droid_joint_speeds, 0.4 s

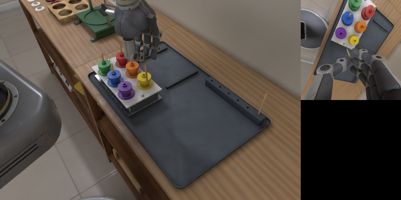R joints 39 27 45 134 -60 25 34, 493 17 243, 20 3 -98, 97 16 21, 2, tips 0 -12 176, 30 9 177, 0 13 179, -30 9 177. Torso joints 936. Camera 50 -412 690, 50 47 -73, 63 -77 -6

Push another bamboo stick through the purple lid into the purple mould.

[-0.47, -0.16, -0.08, 0.20, -0.08, -0.10, 0.60, 1.00, 0.000, 0.000, 0.000, 0.000, 0.000, 0.000, 0.000, 0.000, 0.000, 0.000, 0.000, 0.000, 0.000]
